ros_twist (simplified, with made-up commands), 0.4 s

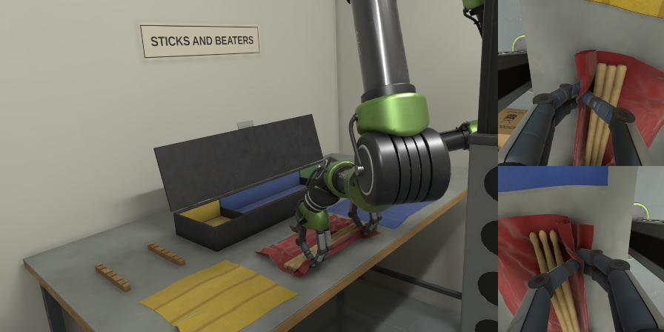R 282 -123 824, 0 -1 -100, -100 0 0, 0, tips 0 -6 145, 12 4 146, -12 4 146. L 282 112 825, 0 0 -100, 100 0 0, 0, tips 0 7 145, 12 -4 147, -12 -4 147. Base. Camera -289 822 1295, 72 -65 -24, -68 -73 -8

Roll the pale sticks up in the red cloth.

right_twist: {linear: {x: 0.002, y: -0.001, z: 0.007}, angular: {x: 0.00, y: 0.00, z: 0.00}}
right_gripper: {position: 0.000}
right_thumb: {thumb_x: 0.000, thumb_y: 0.000, thumb_z: 0.000}
right_index: {index_x: 0.000, index_y: 0.000, index_z: 0.000}
right_middle: {middle_x: 0.000, middle_y: 0.000, middle_z: 0.000}
left_twist: {linear: {x: 0.002, y: -0.001, z: 0.007}, angular: {x: 0.00, y: 0.00, z: 0.00}}
left_gripper: {position: 0.000}
left_thumb: {thumb_x: 0.000, thumb_y: 0.000, thumb_z: 0.000}
left_index: {index_x: 0.000, index_y: 0.000, index_z: 0.000}
left_middle: {middle_x: 0.000, middle_y: 0.000, middle_z: 0.000}
cmd_vel: {linear: {x: 0.000, y: 0.000}, angular: {z: 0.000}}
